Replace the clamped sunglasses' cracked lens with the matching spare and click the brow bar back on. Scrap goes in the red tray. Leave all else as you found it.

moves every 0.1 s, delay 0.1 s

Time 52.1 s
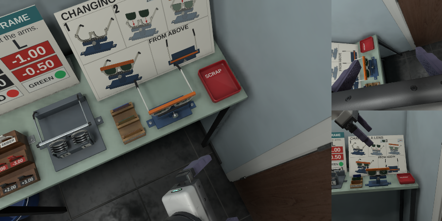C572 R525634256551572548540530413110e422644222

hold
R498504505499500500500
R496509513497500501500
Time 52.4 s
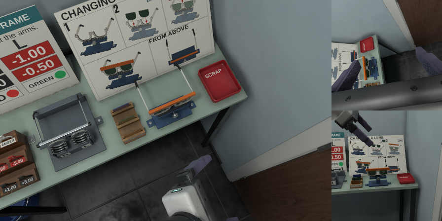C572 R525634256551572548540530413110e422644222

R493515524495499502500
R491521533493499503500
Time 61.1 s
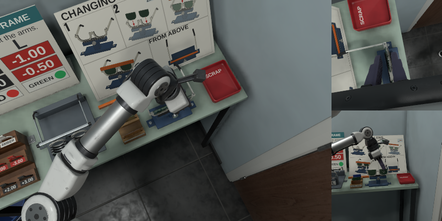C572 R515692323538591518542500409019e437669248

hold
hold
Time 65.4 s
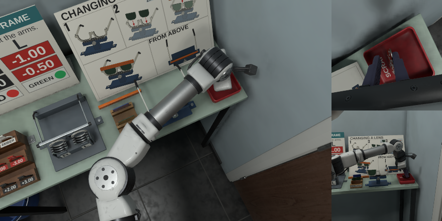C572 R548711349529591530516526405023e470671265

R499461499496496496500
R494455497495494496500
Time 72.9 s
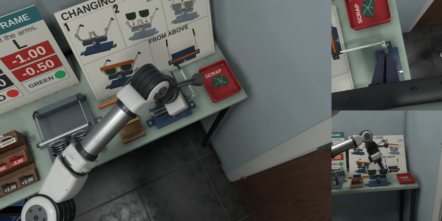C572 R515696323539590518542500409009e436671247

hold
R500499500
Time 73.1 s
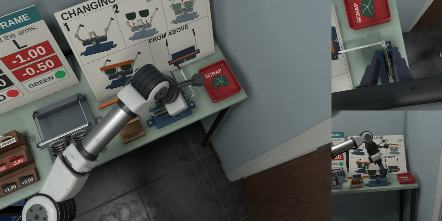C572 R515697323539591518542500409031e437671247

R500498500
R500488500
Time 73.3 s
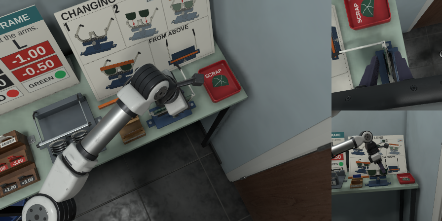C572 R515697323539591518542500409031e437671247

R498477500
R490473502
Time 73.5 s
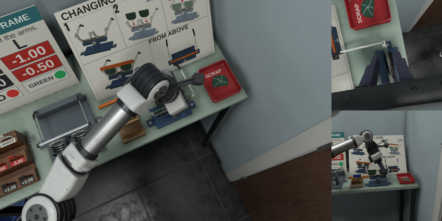C572 R515695323539591518542500409031e437670247

R479476504
R463486507
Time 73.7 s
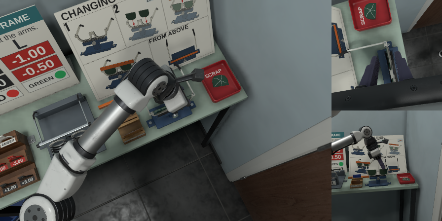C572 R514690323539591518542500409031e437667247

R452496509
R446502510
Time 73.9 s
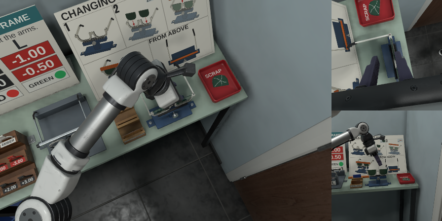C572 R506685325539590518542500409031e435665245

R445502510
R445502509
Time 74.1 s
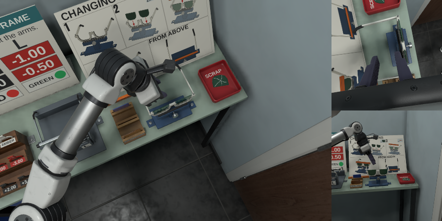C572 R495686327539590518542500409031e432666242

R446503509
R452511509
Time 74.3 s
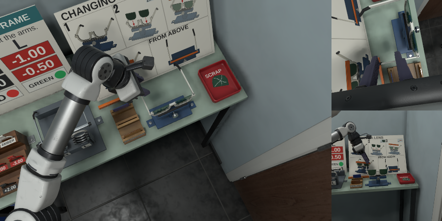C572 R484686329539590518541500409031e430666240

R462519507
R477524504
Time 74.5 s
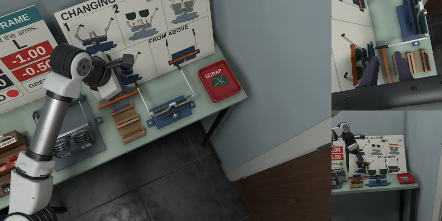C572 R473688331539590518541500409031e428667239

R490523502
R498515501500500501500
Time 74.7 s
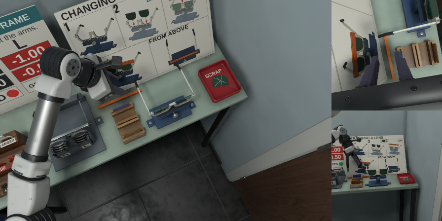C572 R467693332539590518542500409031e427669237

R500505500
hold
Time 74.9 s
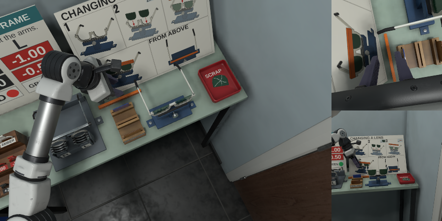C572 R467697332539590518542500409031e427671237

hold
R500510500500500500487
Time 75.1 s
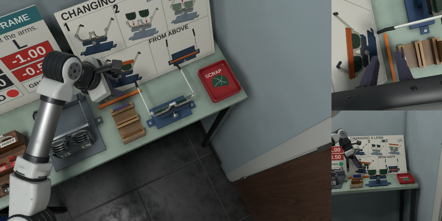C572 R467697332538591518542500409031e427671237

R500520500
R500528500
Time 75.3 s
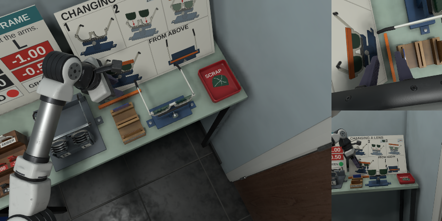C572 R467697332538591518542500409031e427672237

R500531500
R500529499e499521497
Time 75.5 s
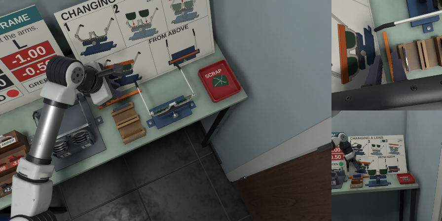C572 R467704332538591518541500409018e426675236

R500525500e500518498
R500520500e500513498
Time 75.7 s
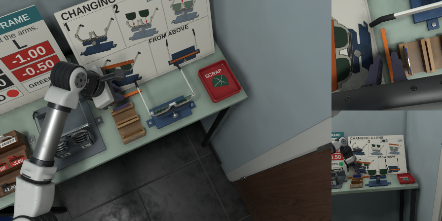C572 R467710332538591518542500409018e426679236

R500516500e500508499
R500510500e500504500
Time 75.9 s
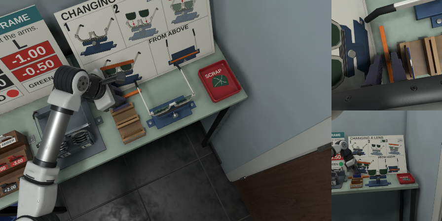C572 R467714332538591518542500409018e426682235

hold
hold
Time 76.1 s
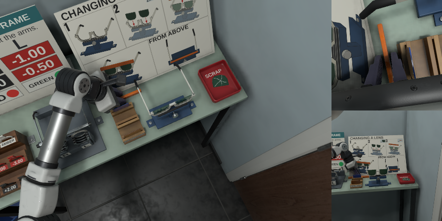C572 R467717332538591518542500409018e426683235

R500500499500500500481
hold
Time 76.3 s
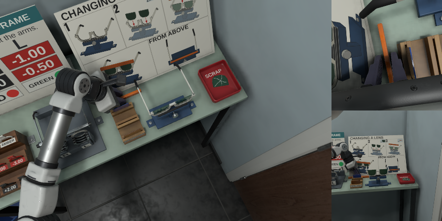C572 R467717332538591518542500409018e426683235

R500500500
hold
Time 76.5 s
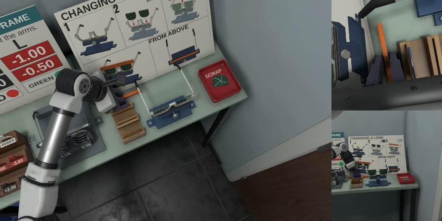C572 R467717332538591518542500409009e426683235

hold
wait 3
R499490499
